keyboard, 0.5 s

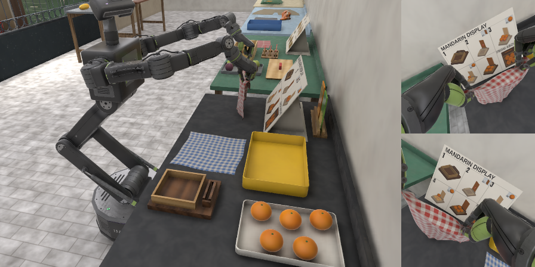R 206 506 1329, 4 97 25, 99 -1 -11, 0, tips 16 30 124, 18 43 123, 6 45 63, -10 43 56, -22 42 51. L 217 468 1505, -6 97 -23, -98 -1 21, 0, tips 15 -36 124, 17 -51 124, 6 -45 63, -10 -43 56, -22 -42 51. Base. Camera 711, -1 51 86, 100 2 0

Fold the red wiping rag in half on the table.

R> d14 r24 s43 i1 e7 L> d43 r32 s37 e1
